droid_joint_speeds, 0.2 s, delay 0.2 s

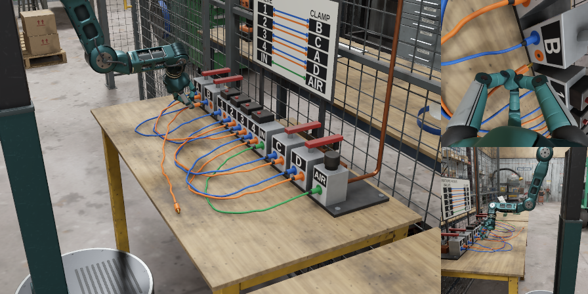R joints -1 9 82 34 -91 42, 505 79 893, 49 9 -87, 59 -77 25, 4, tips 0 -8 151, -10 -6 134, -10 6 152. Torso joints 837. Base. Camera -164 -1637 1605, 37 82 -44, 91 -42 -2

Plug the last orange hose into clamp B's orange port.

[-0.02, 0.06, -0.13, 0.00, 0.08, 0.04, 1.00, 0.000, 0.000, 0.000, 0.000, 0.000, 0.000, 0.000, 0.000, 0.000, 0.000, 0.000, 0.000, 0.00]
